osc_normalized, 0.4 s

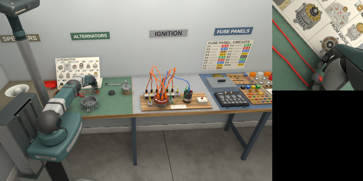R -2 780 862, 10 3 -99, -21 98 1, 6, tips 18 32 107, 18 62 108, 7 44 74. Base. Camera 607 -596 1895, -13 80 -58, 99 14 -2

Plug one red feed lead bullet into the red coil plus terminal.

[0.109, 0.009, -0.022, -0.008, 0.000, -0.030, 0.87, 0.000, 0.000, 0.000, 0.000, 0.000, 0.000, 0.000, 0.000, 0.000, 0.000, 0.000, 0.000]
